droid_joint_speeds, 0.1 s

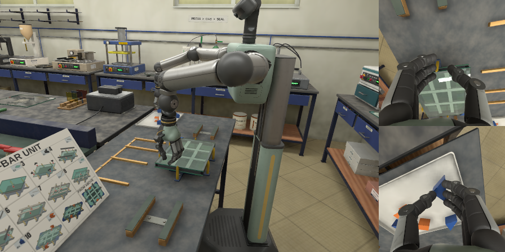R joints 94 52 -126 55 -64 20 -141, 571 -563 926, 0 -1 -100, -53 -85 0, 12, tips 0 -20 145, 23 9 147, 0 9 147, -23 9 147. L joints 111 71 -123 121 -76 -1 -70, 410 374 991, -1 1 -100, 88 -48 -1, 22, tips 0 21 145, 23 -19 147, 0 -19 146, -23 -18 146. Torso joints 824. Base. Camera 330 1220 1456, 0 -93 -36, -100 -1 3

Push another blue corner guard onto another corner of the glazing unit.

[0.24, 0.05, -0.01, 0.08, -0.22, -0.01, -0.05, 1.00, 0.000, 0.000, 0.000, 0.000, 0.000, 0.000, 0.000, 0.000, 0.000, 0.000, 0.000, 0.000, 0.00, -0.01, 0.00, 0.00, 0.00, 0.00, 0.00, 0.83, 0.000, 0.000, 0.000, 0.000, 0.000, 0.000, 0.000, 0.000, 0.000, 0.000, 0.000, 0.000, 0.000, 0.000, 0.000, 0.00]
